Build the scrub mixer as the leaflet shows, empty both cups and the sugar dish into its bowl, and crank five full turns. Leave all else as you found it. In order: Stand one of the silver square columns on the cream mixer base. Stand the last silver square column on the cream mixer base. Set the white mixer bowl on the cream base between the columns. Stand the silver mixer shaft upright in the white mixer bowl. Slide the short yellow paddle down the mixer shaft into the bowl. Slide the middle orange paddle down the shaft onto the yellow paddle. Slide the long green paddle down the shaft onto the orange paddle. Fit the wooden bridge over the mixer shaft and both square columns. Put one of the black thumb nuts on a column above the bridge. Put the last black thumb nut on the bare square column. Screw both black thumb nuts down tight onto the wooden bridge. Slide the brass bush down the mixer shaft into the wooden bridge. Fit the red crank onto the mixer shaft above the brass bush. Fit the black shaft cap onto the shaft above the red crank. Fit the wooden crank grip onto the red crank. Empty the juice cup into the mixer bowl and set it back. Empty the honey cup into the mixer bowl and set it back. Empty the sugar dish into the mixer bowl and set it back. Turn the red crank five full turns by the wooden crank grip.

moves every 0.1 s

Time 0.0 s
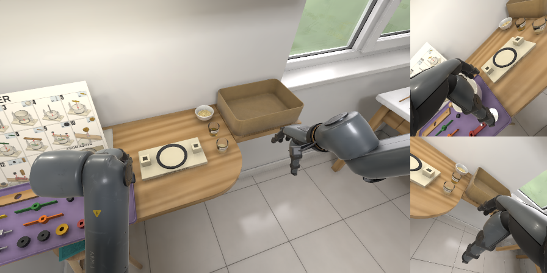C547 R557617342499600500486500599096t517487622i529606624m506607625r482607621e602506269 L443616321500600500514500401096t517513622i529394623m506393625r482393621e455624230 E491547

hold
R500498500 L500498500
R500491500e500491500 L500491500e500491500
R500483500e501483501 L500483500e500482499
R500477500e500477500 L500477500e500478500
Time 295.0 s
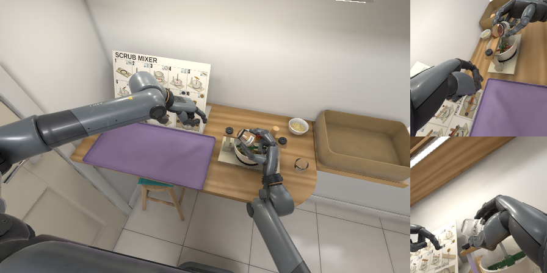C553 R537634352434503575560442555038t517518624i526572624m506573625r487542557e560623220 L484633367501600500414500448000t535422594i529390620m506459565r487463559e395575298 E511553

hold
hold
hold
hold
hold
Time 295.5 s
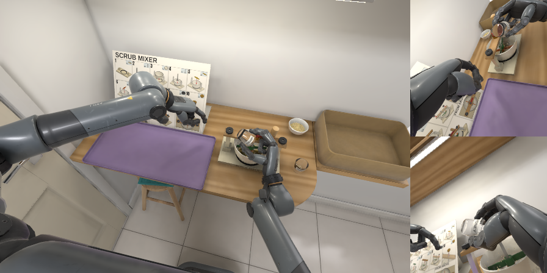C553 R537634352434503575560442555038t517518624i526572624m506573625r487542557e560623220 L484633367501600500414500448000t535422594i529390620m506459565r487463559e395575298 E511553

hold
R499501501498500493500
R497503501496500486500
R497505501495500484500
R496506501495500483500
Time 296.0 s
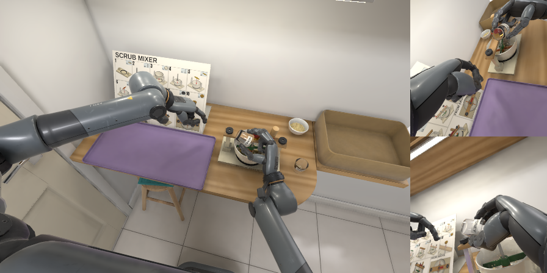C553 R536636352436517574550436558038t517518624i526572624m506573625r487542557e561623219 L484633367501600500414500448000t535422594i529390620m506459565r487463559e395575298 E511553

R495504501496500483500
R495503501496500483500
R495501501496500483500
R495501501496500483500
R495500501495500483500
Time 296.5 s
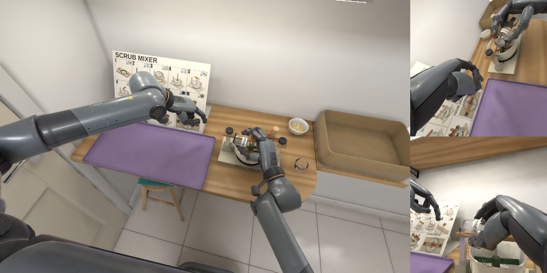C553 R533638353446543572528428564038t517518624i526572624m506573625r487542557e561622217 L484633367501600500414500448000t535422594i529390620m506459565r487463559e395575298 E511553

R495500501495500483500
R495499501496500483500
R495498501496500483500
R495496501496500483500
R495496501495500483500
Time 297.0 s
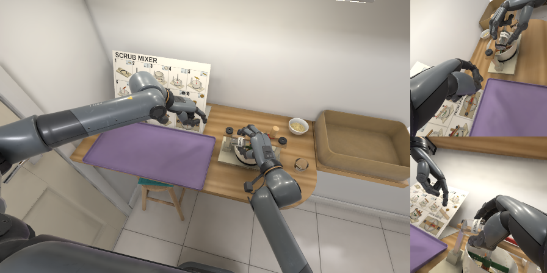C553 R531639354463564567504429570038t517518624i526572624m506573625r487542557e561622218 L484633367501600500414500448000t535422594i529390620m506459565r487463559e395575298 E511553

R495497501495500483500
R495496501496500483500
R496496501496500483500e507499508
R496495501496500483500e510499511
R496495501495500483500
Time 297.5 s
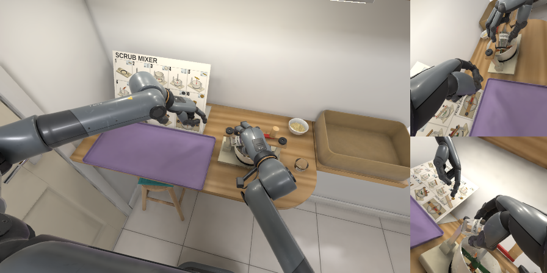C553 R530637354485577562485437576038t517518624i526572624m506573625r487542557e564622222 L484633367501600500414500448000t535422594i529390620m506459565r487463559e395575298 E511553

R496496500495500484500
R497496500496500484500
R497496501496500483500
R497497501495500483500
R497497501495500483500
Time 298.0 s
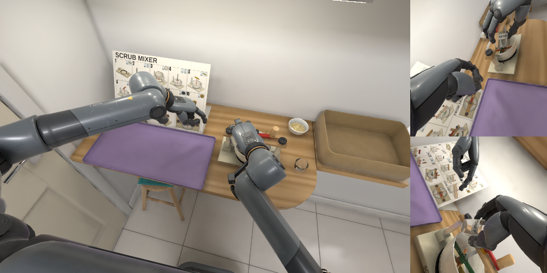C553 R529635354513584553465453581038t517518624i526572624m506573625r487542557e567622229 L484633367501600500414500448000t535422594i529390620m506459565r487463559e395575298 E511553

R498497500496500483500
R499496500496500484500
R504489501497498489500
R511481502499497494500
R524473505500494495500
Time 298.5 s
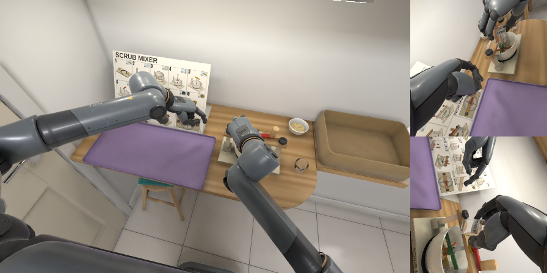C553 R531630355532581549454468583038t517518624i526572624m506573625r487542557e571621237 L484633367501600500414500448000t535422594i529390620m506459565r487463559e395575297 E511553

R536469507500491494500
R543470508500489493500
R546475508501488492500
R549484509501487491500
R550494509500487491500
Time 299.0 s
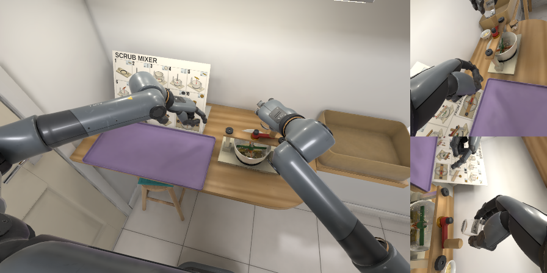C553 R554617359532576557434475571038t517518624i526572624m506573625r487542557e594609240 L484633367501600500414500448000t535422594i529390620m506459565r487463559e395575297 E511553

R548509508500488491500
R544524508501489492500
R539535507501490493500
R536540506500491493500
R534542505500492494500
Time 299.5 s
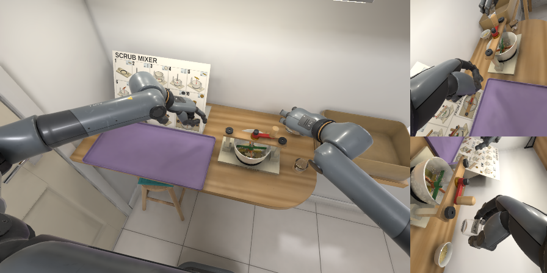C553 R577629363531570564418487555038t517518624i526572624m506573625r487542557e610595237 L484633367501600500414500448000t535422594i529390620m506459565r487463559e395575298 E511553

R532543505500492494500
R529545505500492494500
R527545504501493495500
R524546503500494496500
R519544502500495497500
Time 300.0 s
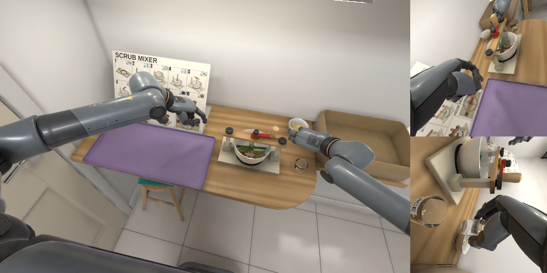C553 R592654366529567569410495543038t517518624i526572624m506573625r487542557e615587244 L484633367501600500414500448000t535422594i529390620m506459565r487463559e395575298 E511553

R511532502500497498500
R504520500500499499500
R500509500
hold
hold
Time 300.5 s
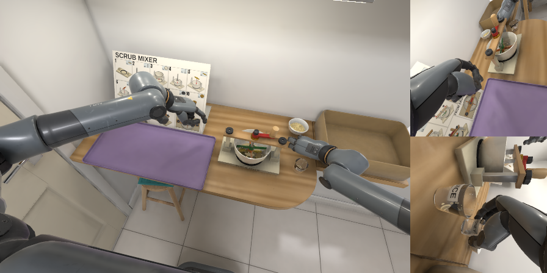C553 R595664367528566570409496541038t517518624i526572624m506573625r487542557e613587249 L484633367501600500414500448000t535422594i529390620m506459565r487463559e395575298 E511553

hold
hold
hold
hold
hold
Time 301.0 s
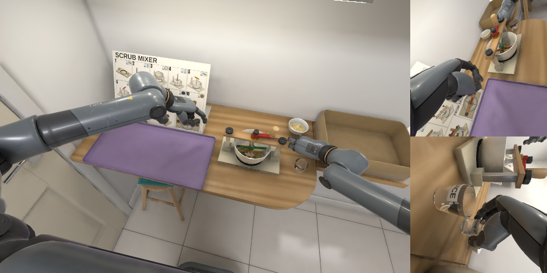C553 R595664367528566570409496541038t517518624i526572624m506573625r487542557e613587249 L484633367501600500414500448000t535422594i529390620m506459565r487463559e395575297 E511553

hold
hold
hold
hold
hold
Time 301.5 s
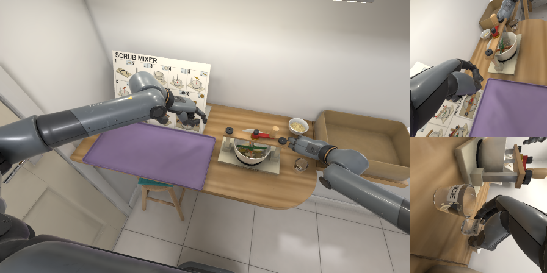C553 R595664367528566570409496541038t517518624i526572624m506573625r487542557e613587249 L484633367501600500414500448000t535422594i529390620m506459565r487463559e395575297 E511553

hold
hold
hold
hold
hold
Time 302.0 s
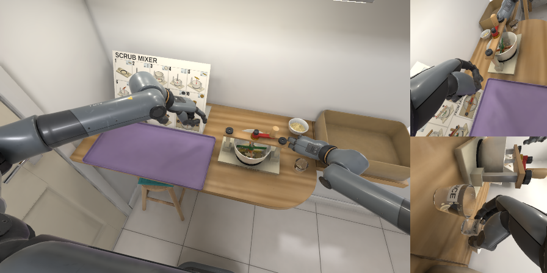C553 R595664367528566570409496541038t517518624i526572624m506573625r487542557e613587249 L484633367501600500414500448000t535422594i530390620m506459565r487463559e395575298 E511553

hold
hold
hold
hold
hold
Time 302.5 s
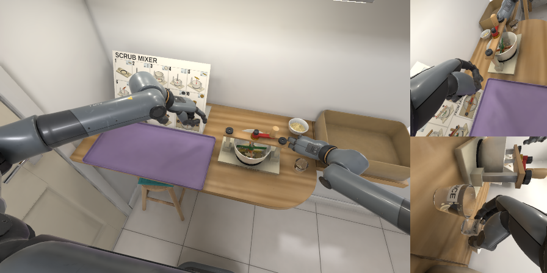C553 R595664367528566570409496541038t517518624i526572624m506573625r487542557e613587249 L484633367501600500414500448000t535422594i529390620m506459565r487463559e395575298 E511553

R500502499
R499504500
R499505500499500499500
R499504500
R499505500
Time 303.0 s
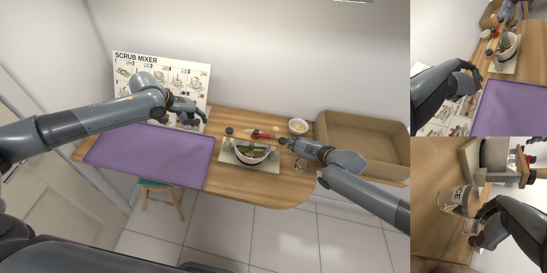C553 R595666367529566569409497541038t517518624i526572624m506573625r487542557e613587250 L484633367501600500414500448000t535422594i529390620m506459565r487463559e395575298 E511553

R500504500
R500503500
R500503500499500500500
R500500500500500500500
R501500500500500500500
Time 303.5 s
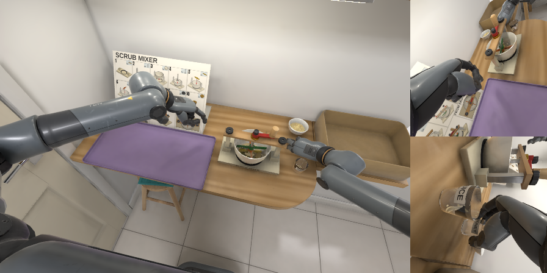C552 R595667367529566569409498541038t516518624i526572624m506573625r487542557e612588250 L484633367501600500414500448000t535422594i529390620m506459565r487463559e395575298 E511553

hold
hold
hold
hold
R500500500
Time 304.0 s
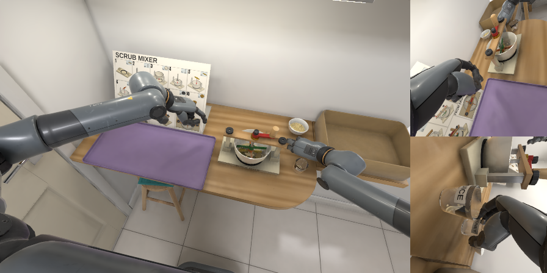C553 R595667367529566569409498541038t516518624i526572624m506573625r487542557e612588250 L484633367501600500414500448000t535422594i529390620m506459565r487463559e395575298 E511553

hold
hold
hold
Rt501509499i500495499m500495499
Rt500502500i500499500m500499500
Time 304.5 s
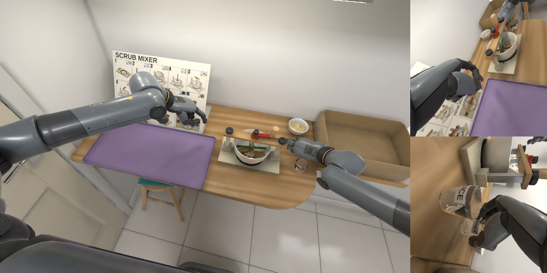C553 R595667367529566569409498541038t516518624i526572624m506573625r487542557e612588250 L484633367501600500414500448000t535422594i529390620m506459565r487463559e395575298 E511553

Rt500499500i500501500m500501500
Rt500499500i500502500m500502500
Rt500498500i500502500m500502500
Rt500498500i500503500m500502500
Rt500494500i501508500m500507500r500499502
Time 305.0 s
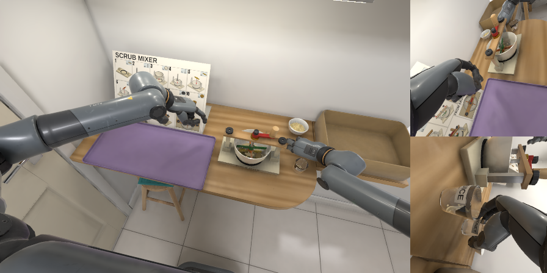C553 R595667367529566569409498541044t516515624i526575625m506576625r487542557e612588250 L484633367501600500414500448000t535422594i529390620m506459565r487463559e395575298 E511553

Rt500495500i501508500r500499505
Rr500499505
Rt501499500r500499506
R500497500t501498500i500503500m500503500r500499505
R500490500t500497500i500504500m500504500
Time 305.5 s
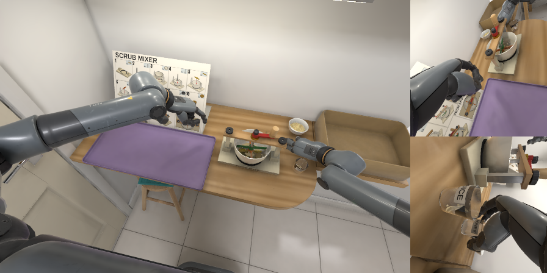C553 R595666367529566569409498541056t517510624i527583625m506583625r487540564e612588250 L484633367501600500414500448000t535422594i529390620m506459565r487463559e395575298 E511553

R501481499r500500502
R500471499
R500464502
R501464509500502500500
R503470517499504500500t500496500i500504500m500504500
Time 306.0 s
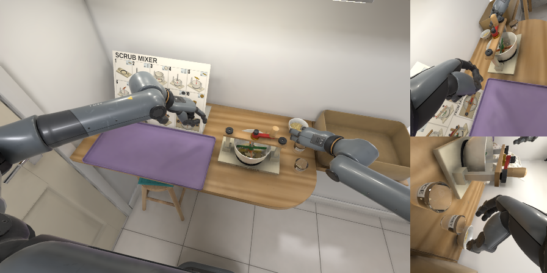C552 R595651369530566569409498542062t517507624i527586625m506586625r487540566e617581247 L484633367501600500414500448000t535422594i529390620m506459565r487463559e395575298 E511553

R505481528499505500500t500490500i501509500m500509500
R507492536500506500500t500486500i501514500m500514500
R507500539500507500500t500485498i501514499m500515499
R507504538500508500500i501509499
R505510532500507500500i500503500m500505500
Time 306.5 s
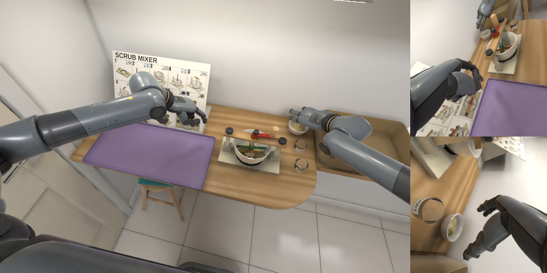C553 R599647386538567564415498552096t516490623i529603624m506604624r487540566e610582261 L484633367501600500414500448000t535422594i530390620m506459565r487463559e395575297 E511553

R504514524500505499500i500501500
R503514513
R501512505
R501507500
hold
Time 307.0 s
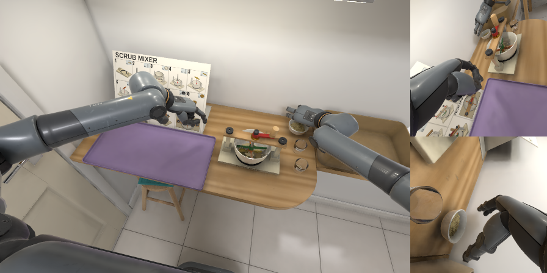C553 R601653393541567562417498556096t516489622i529604624m506605625r487540566e603585269 L484633367501600500414500448000t535422594i529390620m506459565r487463559e395575297 E511553

hold
hold
hold
hold
hold
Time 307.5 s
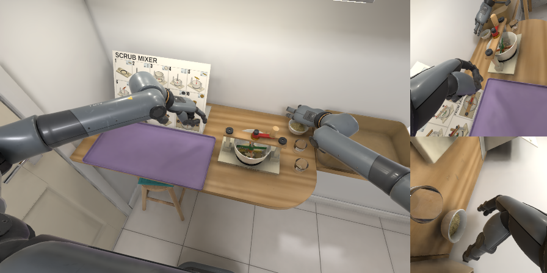C553 R601653393541567562417498556096t516489622i529604624m506605625r487540566e603585269 L484633367501600500414500448000t535422594i529390620m506459565r487463559e395575297 E511553

hold
R499508499
R499516499501501501500
R499520499
R500520500
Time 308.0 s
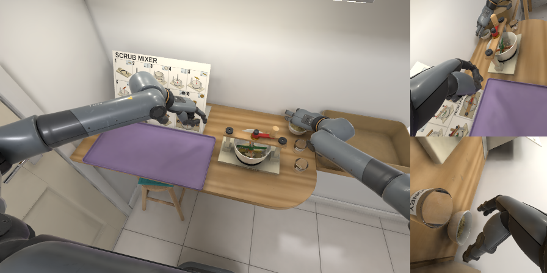C553 R600659393541567562418497557096t516489622i529604624m506605625r487540566e600588270 L484633367501600500414500448000t535422594i529390620m506459565r487463559e395575298 E511553

R500519500
R500517500
R500512500
R500508500
hold
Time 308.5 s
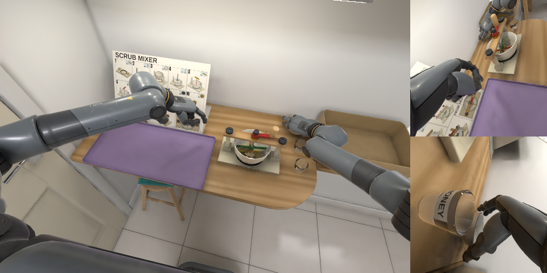C553 R600667393541566563418497557096t516489622i529604624m506605625r487540566e596589274 L484633367501600500414500448000t535422594i529390620m506459565r487463559e395575297 E511553

R500501500
hold
Rt500511502i500496501m500496500
hold
Ri499494500m500496500
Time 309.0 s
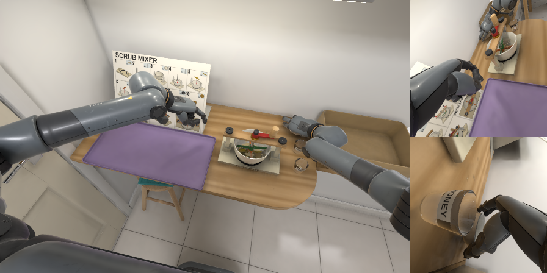C553 R600667393541567562418497557092t516494623i529602625m506603625r487540566e595589275 L484633367501600500414500448000t535422594i529390620m506459565r487463559e395575298 E511553

Rt500505500i500496500m500496500
Rt500504500i500496500m500496500
Rt500498500i500496500m500496500
Ri500496500m500496500
Ri500496500m500495500
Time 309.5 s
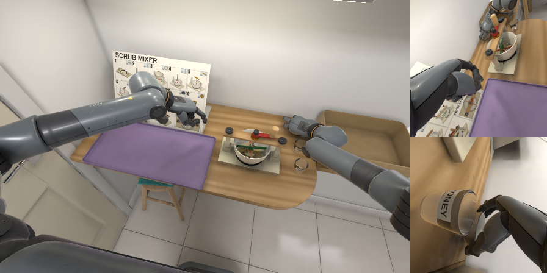C553 R600667393541567562418497557080t516498624i528594625m506596625r487540566e595589275 L484633367501600500414500448000t535422594i529390620m506459565r487463559e395575298 E511553

Ri500496500m500495500
Ri500496500m500501500
Rt500499500i500496500m500502500
Ri500496500
Ri500496500
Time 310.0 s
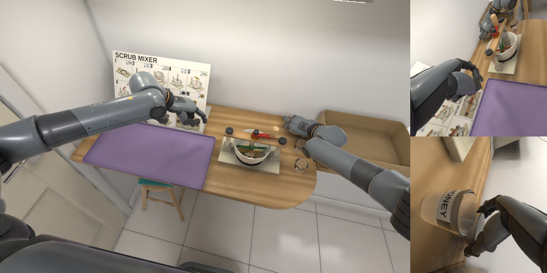C553 R600667393541567562418497557079t516497624i527588625m506596625r487540566e595589275 L484633367501600500414500448000t535422594i529390620m506459565r487463559e395575298 E511553

Rt501501500i500501500m500499500
Rt501507501i500499500m500497500r500500499
Rt501512502i500496500m500494500r500500497
Rt500514501i500494500m500494500
Ri499493500m500494500r500500497
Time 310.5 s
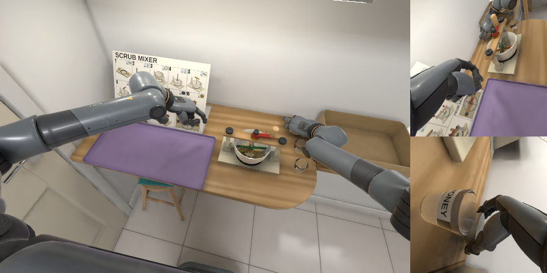C553 R600667393541567562418497557073t517501625i527588625m506593625r487540564e595589275 L484633367501600500414500448000t535422594i529390620m506459565r487463559e395575298 E511553

Rr500500497
Rr500500497
Rr500500497
R499495499r500500497
R498484498
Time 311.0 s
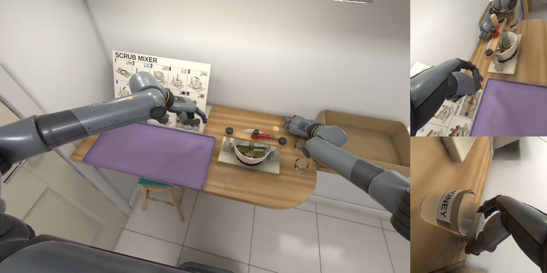C553 R600667393541567562418497557073t517501624i527587625m506593625r487540559e596589274 L484633367501600500414500448000t535422594i529390620m506459565r487463559e395575297 E511553

R492473494499500501500
R483463488498500502500r500501498
R476459483498500503500
R473459480498501503500
R471461479498500503500r500502499e511505476
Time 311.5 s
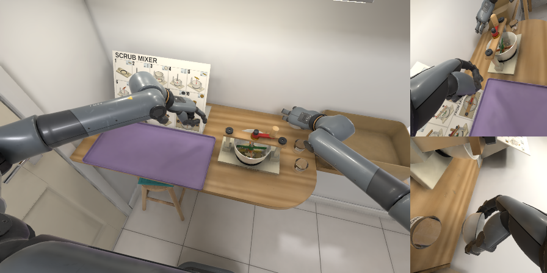C553 R591648386539570560418496557073t517501624i527587625m506593625r487541557e605592260 L484633367501600500414500448000t535422594i529390620m506459565r487463559e395575298 E511553

R470462479497500503500e510501481
R470463479497500504500
R469464479497500504500
R469464478497500504500
R469464478497500504500
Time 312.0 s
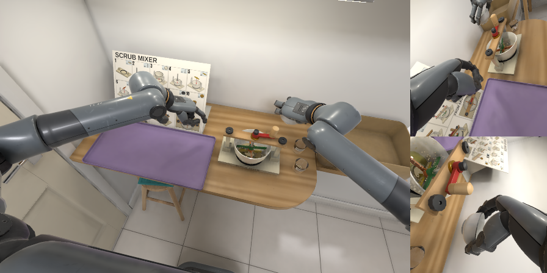C553 R576630375535575557418494558073t517501624i527587625m506593625r486543556e610591251 L484633367501600499414500448000t535422594i529390620m506459565r487463559e395575297 E511553

R466469476496499504500
R463476473496499504500
R460484472496500504500
R458490471496500505500
R459500471496500505500
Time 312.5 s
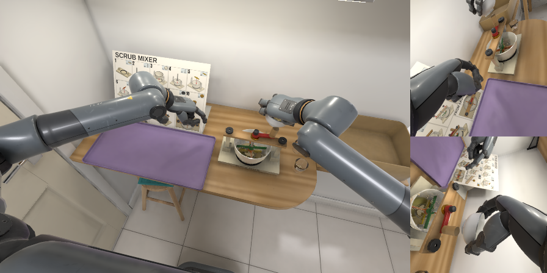C553 R554616360528581552419492558073t517501624i527587625m506593625r486543556e610592249 L484633367501600500414500448000t535422594i529390620m506459565r487463559e395575298 E511553

R462513472496500504500
R464525474496499504500
R467532476497499504500
R471537479497500503500
R476541482497500503500
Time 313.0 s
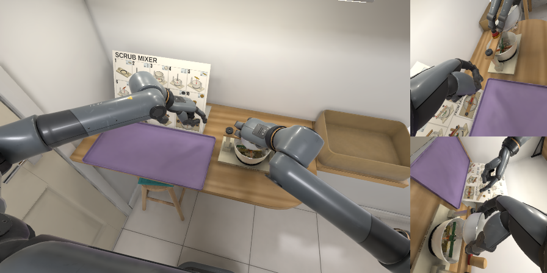C553 R536630346522586546419490558073t517501624i527587625m506593625r486543556e602603244 L484633367501600500414500448000t535422594i529390620m506459565r487463559e395575298 E511553

R482537487
R490527492
R496515496
R499506499
hold
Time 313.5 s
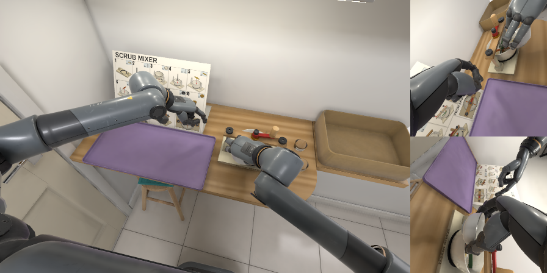C553 R530642342521587545419489558073t517501624i527587625m506593625r486543556e597608239 L484633367501600500414500448000t535422594i529390620m506459565r487463559e395575298 E511553

hold
hold
hold
hold
R502498501497500504500
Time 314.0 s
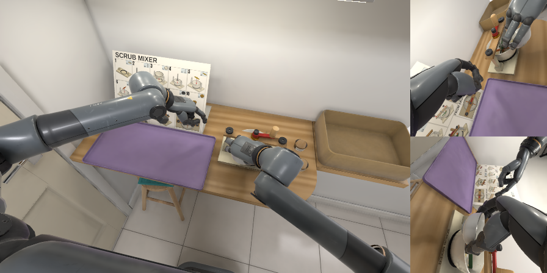C553 R530643342521587545419489558073t517501624i527587625m506593625r486543556e597608240 L484633367501600500414500448000t535422594i529390620m506459565r487463559e395575298 E511553

R503497503493500508500
R504497503491500511500
R504499503489500513500t502510501
R505499503488500514500
R505498503488500514500
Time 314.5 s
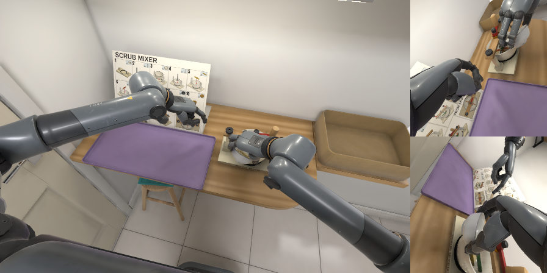C553 R531642343504595531422483560073t517501624i527587625m506593625r486543556e602602244 L484633367501600500414500448000t535422594i529390620m506459565r487463559e395575297 E511553

R505498504488500514500
R505498504488500514500
R505498504489500514500t499511501
R506498504489500514500
R506499504488500514500
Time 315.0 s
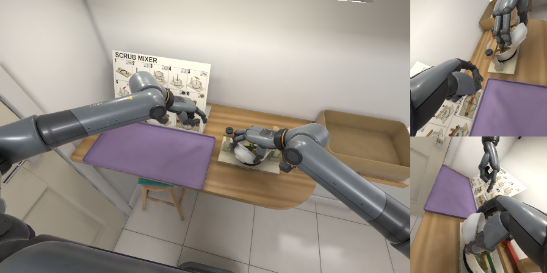C553 R533641345476597508427476565073t517501624i527587625m506593625r486543556e606596249 L484633367501600500414500448000t535422594i529390620m506459565r487463559e395575297 E511553

R506498505488501514500
R506495505488501514500
R506490505488500514500
R506489505488500514500
R506489505489500513500
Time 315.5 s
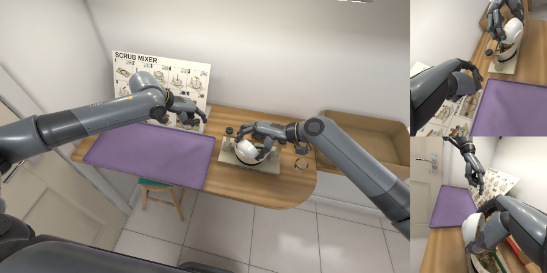C553 R536638347453588490434473570073t516501624i527587625m506593625r486543556e605595254 L484633367501600500414500448000t535422594i529390620m506459565r487463559e395575297 E511553

R504491504491500511500
R503494503494500508500
R502496502495500506500t502511501
R503496502495500505500
R503496502495500505500
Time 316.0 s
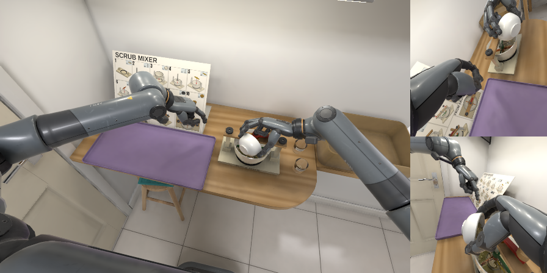C553 R538634349438576478439472574073t517501624i527587625m506593625r486543556e603596257 L484633367501600500414500448000t535422594i529390620m506459565r487463559e395575298 E511553

R503497502495500506500
R502497502496500506500
R503497502496500505500
R503497502495500505500
R502497502495500506500
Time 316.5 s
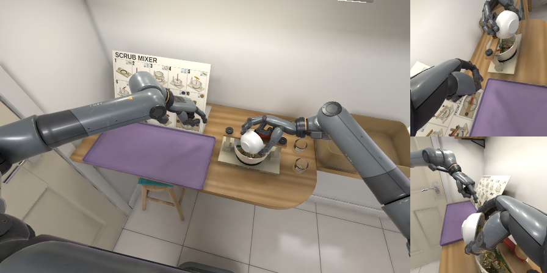C553 R539633349432568472441472576073t517500624i527587625m506593625r486543556e600597259 L484633367501600500414500448000t535422594i529390620m506459565r487463559e395575297 E511553

R502496502495500506500
R503497502495500505500
R503498502495500505500
R503498502496500506500
R503497502496500506500
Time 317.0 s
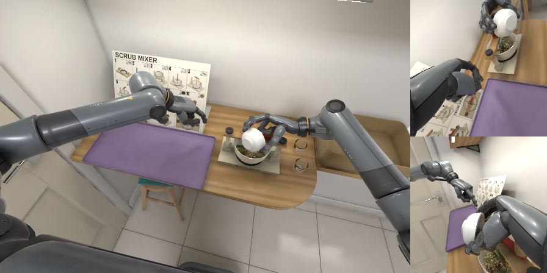C553 R540631351424556466445473579073t517500624i527587625m506593625r486543556e598597262 L484633367501600500414500448000t535422594i529390620m506459565r487463559e395575297 E511553

R502496502495500506500
R502495502495500505500
R503494502495500505500
R503493502495500506500
R502493502495500506500
